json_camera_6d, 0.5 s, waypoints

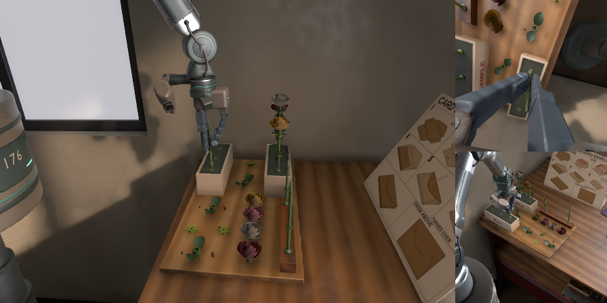R -49 -18 854, 7 91 40, -99 0 16, 5. Base. Camera 1302, -4 -91 -41
{"arm": {"position": [-0.049, -0.018, 0.854], "rotation": [-0.151, 0.410, -0.900, -0.986, -0.003, 0.165], "gripper": 0.005}, "base": [0.000, 0.000, 0.000]}

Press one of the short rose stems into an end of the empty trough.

{"arm": {"position": [-0.048, -0.002, 0.861], "rotation": [-0.151, 0.410, -0.900, -0.986, -0.003, 0.165], "gripper": 0.000}, "base": [0.000, 0.000, 0.000]}
